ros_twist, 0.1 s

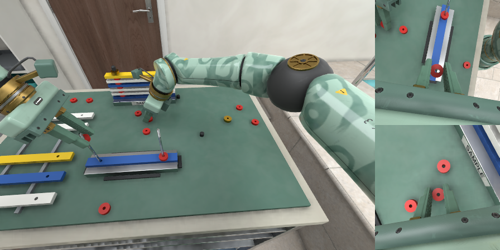R 601 108 29, 13 45 -88, 97 -25 1, 23. L 418 210 143, 1 -50 -86, -100 0 -1, 23. Base. Head -4 46. Camera 174 -6 424, 69 -5 -72, -7 -100 0

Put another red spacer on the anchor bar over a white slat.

right_twist: {linear: {x: 0.000, y: 0.000, z: 0.000}, angular: {x: 0.00, y: 0.00, z: 0.00}}
right_gripper: {position: 0.018}
left_twist: {linear: {x: 0.002, y: 0.006, z: -0.122}, angular: {x: -0.22, y: 0.00, z: 0.00}}
left_gripper: {position: 0.018}
cmd_vel: {linear: {x: 0.000, y: 0.000}, angular: {z: 0.00}}
head: {pan: 0.00, tilt: 0.00}
